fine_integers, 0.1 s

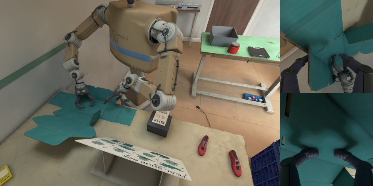R 421 -74 4, 22 44 -87, -90 45 0, 33, tips 0 -25 130, 0 25 131. L 288 49 62, 53 -41 -74, 84 14 53, 77, tips 0 45 146, 0 -48 146. Base. Camera 527 646 735, -46 -54 -70, -74 67 -3
42073,-7404,396,-14106,22805,3740,3306,0,-2505,13010,0,2462,13069,28782,4878,6230,16898,17143,1155,7671,0,4529,14621,0,-4801,14624,0,0,0

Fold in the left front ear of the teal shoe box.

41900,-7392,-288,-14131,22836,3685,4310,0,-2611,13108,0,3315,13622,31343,4664,7220,17507,16671,929,6257,0,4589,14605,0,-4517,14626,1,-2,-1
